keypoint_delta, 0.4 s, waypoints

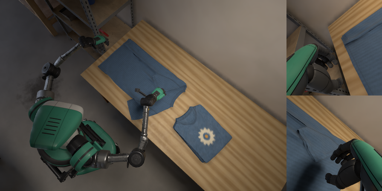R 99 1160 383, 9 99 9, 67 -13 73, 33, tips 15 23 124, 21 71 126, 4 71 125, -13 72 121, -28 74 109. L -302 1161 785, 10 99 10, -66 13 -74, 34, tips 15 -22 124, 21 -72 125, 4 -71 125, -13 -72 122, -28 -74 109. Base. Camera 2077, 0 95 31, 100 0 0

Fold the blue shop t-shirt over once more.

R462506469500500500493503495t500500500i500500500m500500500r500499500l500499500 L487507474494500492500501498t500500500i500501500m500501500r500501500l500501500 B500500500
